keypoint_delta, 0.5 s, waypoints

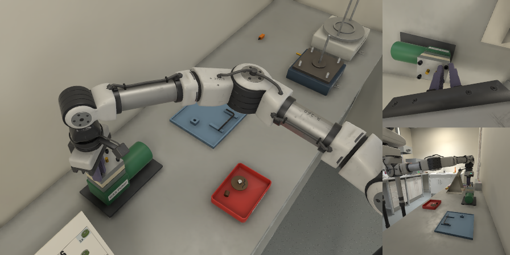R -204 721 485, 1 100 0, -21 0 -98, 15. Base. Camera 866, 2 75 66, 100 -3 0

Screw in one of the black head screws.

R500501499490500488510500516 B500500500
